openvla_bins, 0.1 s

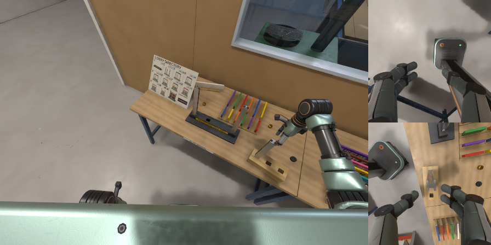R 463 80 714, 0 55 83, 62 -65 44, 44, tips 0 -31 145, 12 30 147, -12 30 147. L -250 359 604, -3 55 83, 100 7 -1, 49, tips 0 34 146, 12 -32 146, -12 -32 146. Base. Camera 942, 0 -55 -83

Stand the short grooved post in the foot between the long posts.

129 131 134 128 128 128 86 128 129 128 128 126 128 128 127 128 128 128 128 128 128 128 100 128 128 128 128 128 128 128 128 128 128 128 128
